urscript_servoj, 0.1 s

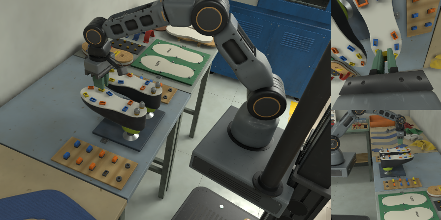R joints -22 37 79 0 64 15, 553 201 210, -1 0 -100, -12 99 0, 11. Torso joints 546. Base. Camera -41 811 830, 36 -67 -65, -83 -55 10
servoj([-0.3860, 0.6502, 1.3875, 0.0022, 1.1164, 0.2650])
rq_move(225)
set_torso([0.546])
set_base([0.000, 0.000, 0.0000])

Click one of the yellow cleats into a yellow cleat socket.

servoj([-0.3330, 0.7020, 1.3246, 0.0001, 1.1277, 0.1344])
rq_move(255)
set_base([0.000, 0.000, -0.0002])
